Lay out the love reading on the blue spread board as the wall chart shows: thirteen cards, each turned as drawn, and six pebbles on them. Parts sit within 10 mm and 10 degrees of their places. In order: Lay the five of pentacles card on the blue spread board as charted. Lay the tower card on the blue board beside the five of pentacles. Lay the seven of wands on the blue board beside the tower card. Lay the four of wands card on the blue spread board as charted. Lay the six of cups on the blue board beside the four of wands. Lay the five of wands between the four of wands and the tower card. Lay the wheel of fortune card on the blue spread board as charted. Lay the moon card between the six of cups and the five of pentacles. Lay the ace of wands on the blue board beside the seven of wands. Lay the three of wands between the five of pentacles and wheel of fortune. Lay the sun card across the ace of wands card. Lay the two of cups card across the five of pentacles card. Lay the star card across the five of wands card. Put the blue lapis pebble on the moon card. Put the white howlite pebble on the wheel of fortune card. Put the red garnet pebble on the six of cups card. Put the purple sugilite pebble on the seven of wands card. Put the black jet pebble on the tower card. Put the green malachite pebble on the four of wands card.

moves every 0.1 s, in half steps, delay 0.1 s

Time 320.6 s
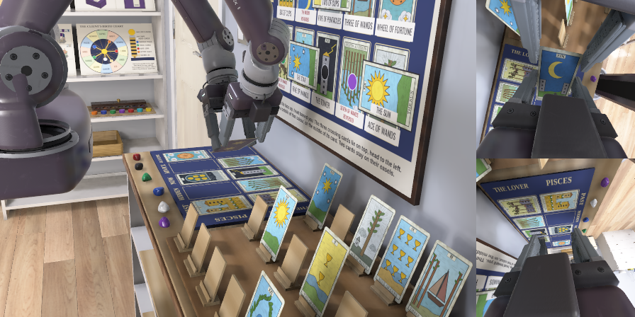C519 R504576489482589543408501460070e474474441 L501583496520586454408500460069e445480513

L500498500502500501500
hold
hold
R496498498499500502517
hold
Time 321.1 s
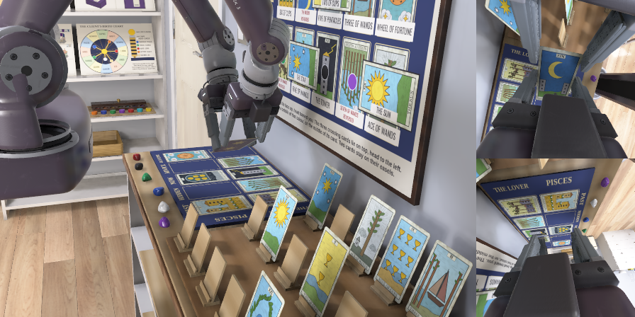C519 R504576489482589543408501460070e474474440 L501583496520587454408500460069e445480513

R496498498502500501500
R499494497 L497496501
R506474483500498496500 L493478510499498497500
R518456464500492491500 L487464523501494498500
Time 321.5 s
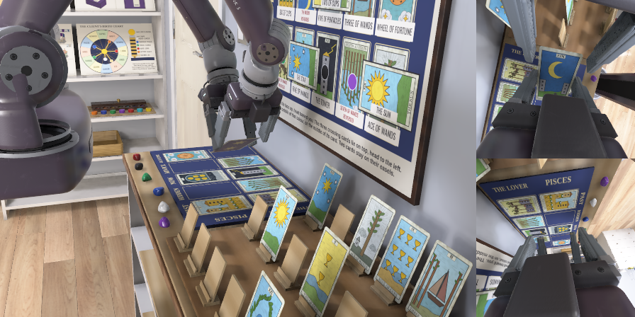C519 R504575488482588543408501460087e473472439 L501583497520587454408500460069e444479514

R550466439499474473500 L475490535505472513500
R583490419499456453489 L470528541509448528500
R595506413494442447500 L474544539511436534500
R591510416487436448500 L477546531512432536500
